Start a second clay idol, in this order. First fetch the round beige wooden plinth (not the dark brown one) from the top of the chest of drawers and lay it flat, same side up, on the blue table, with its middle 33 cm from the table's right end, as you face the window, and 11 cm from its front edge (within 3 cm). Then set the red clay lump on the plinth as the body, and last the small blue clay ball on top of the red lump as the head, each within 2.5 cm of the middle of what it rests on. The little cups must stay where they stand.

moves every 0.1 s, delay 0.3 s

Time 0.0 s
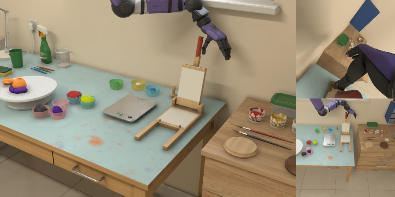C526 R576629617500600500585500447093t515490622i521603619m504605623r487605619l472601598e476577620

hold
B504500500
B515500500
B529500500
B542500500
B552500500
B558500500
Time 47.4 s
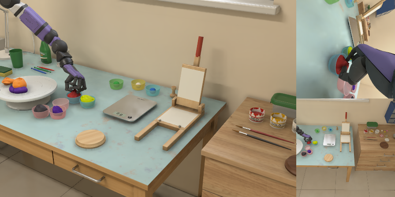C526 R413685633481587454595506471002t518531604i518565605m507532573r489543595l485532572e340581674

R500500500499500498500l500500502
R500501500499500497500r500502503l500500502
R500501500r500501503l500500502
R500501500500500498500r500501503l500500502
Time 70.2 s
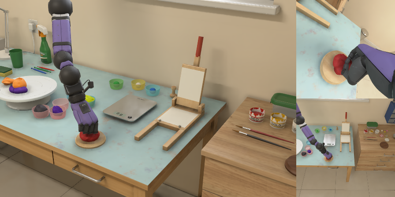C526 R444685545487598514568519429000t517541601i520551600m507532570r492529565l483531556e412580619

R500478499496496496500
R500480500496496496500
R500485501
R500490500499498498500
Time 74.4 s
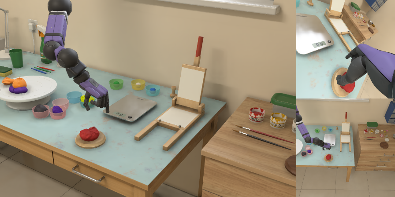C526 R455668570493600501599507487034t515511622i515584623m506536587r491532579l482532570e408581636

R527499547500495500500t500506500i500498500
R528498546500494499500t500500499i500495500m500500499r500499499l500501500
R527498547500494499500t501513497i502480497m500499497r500499496l501500498
R527499548500495499500t500501500i499500500m501500500r500500499l500500501
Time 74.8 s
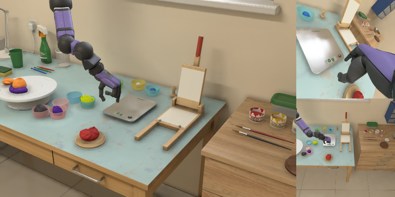C526 R466668591492600500600508495024t515517622i515576623m506536587r491532579l482532570e403581648

R528500547500495499500t500498500i499504500m500500501
R529501545500495499500t500496501i499510501r500500501l500500502
R529503545500495499500
R528505545501496500500t500501500
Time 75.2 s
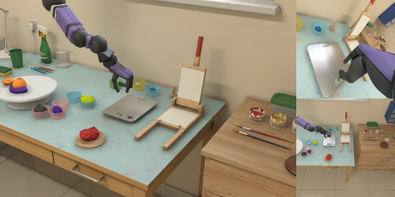C526 R478667612493600500600507503013t515524621i516567622m506536586r491531578l482532569e394580649

R530507545501496500500
R531509545500496499500
R530510544500496499500
R528511541500496499500
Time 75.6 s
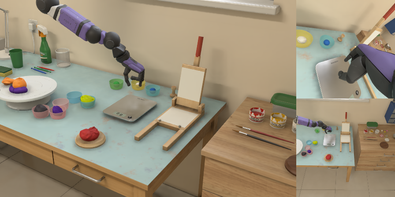C526 R490669631492600500599508510018t515521622i515573623m506536587r491532579l482532571e395580640

R527511536500497500500
R521510528501497500500
R514507519
R506504509
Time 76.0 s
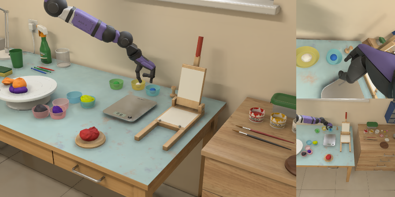C526 R502674650493600499599507515018t515521622i515573623m506536587r491532579l482532571e408581637

hold
hold
hold
R502509498t500502500i500499500
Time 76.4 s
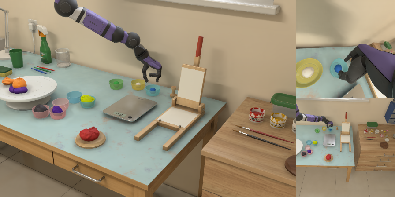C526 R507677657493600499598507517018t515521622i515573623m506536587r491532579l482532571e414581637

R503518497t500505500i500495500m500500499r500500498l501500500
R502521497t500501500i500499500m500501500r500500499
R500520498
R500517499m500500501l500501501
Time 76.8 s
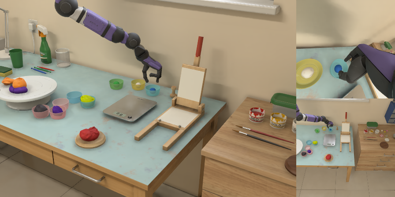C526 R508679656493600499598507517017t515522622i515573623m506536587r491532579l482532571e417581638

R501513500
R500508500
hold
Rt499498501i499503500
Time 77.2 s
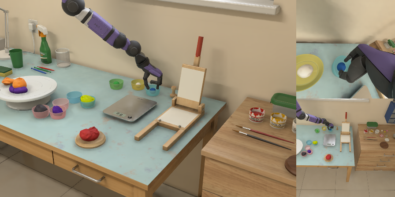C526 R508687656493600499598507517016t515523622i515572623m506537587r491532578l482532570e423580639

Ri499504500
Rt499497501
Rt500503501i500500501
Rt500504500i500499500
Rt500505500i500497500
Rt500506500i500495500
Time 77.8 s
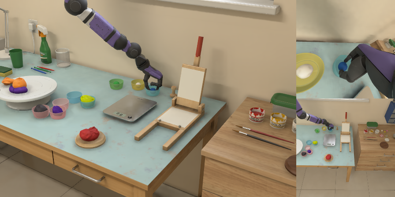C526 R508688656493600499598507517013t515525622i515570623m506536587r491532578l482532571e424580639

hold
Rt500506499i501494499
Rt500502499i501494499
hold
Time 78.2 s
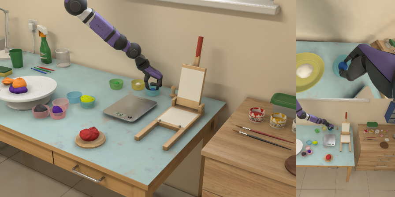C526 R508688656493600499598507517009t515528623i515568623m506536587r491532578l482532571e424580639

Rt501506498i500497500m500500499r500499499l501500500
Rt501508498i500497500m500499496r500499496l501499497
Rm500498496l501499496
Rm500498496r500499496l501499496
Ri501495499m500498496r500499496l501500497
Rt501506499r500499496l501500498
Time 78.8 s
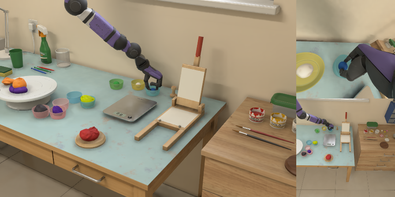C526 R508688656493600499598507517007t515529622i515567623m506535584r491531576l482532568e424580639

Rm500500497r500499496
Rl501500499
R500498500
R500496500m500500499
R500493500
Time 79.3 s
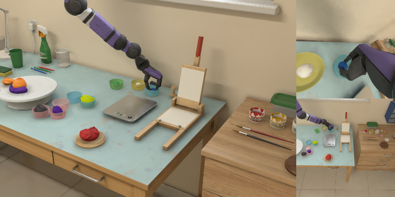C526 R508688656493600499598507517005t515530622i516567623m506534579r492530572l483531564e424580639

R500490500
R500488500
R500487500
R500489500
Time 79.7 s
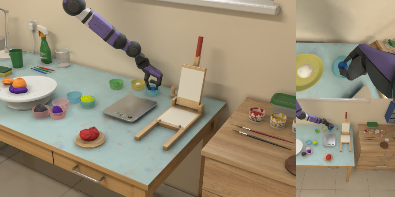C526 R508685655493600499598507517004t515531622i516566623m506534579r492529571l483531563e421581638

R500492500
R500496500
hold
hold
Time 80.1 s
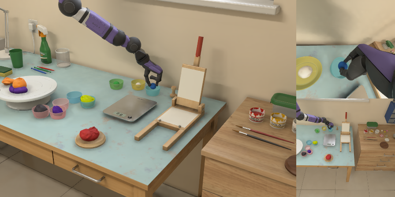C526 R508681656493600499598507517004t515531622i516566622m506534579r492529571l483531563e417581638

R498490497
R495480492
R488476482500503500500
R483477472500506500500
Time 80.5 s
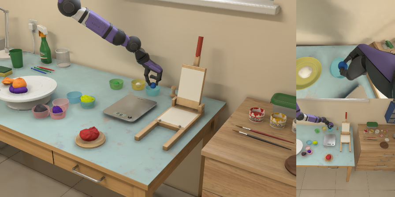C526 R508679655493600499598507517004t515531622i516566622m506534579r492529571l483531563e415581638

R476486462500509500500
R473494455500512500500
R471498453500513501500
R472499453499512500500
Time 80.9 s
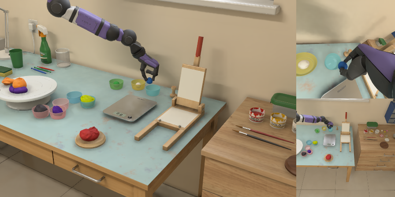C526 R501670643494600500599506509003t515532622i516566622m506534579r492529571l483531563e402581637

R472499453499512500500
R471499453500513500500
R472499453500512500500
R472499453499512501500
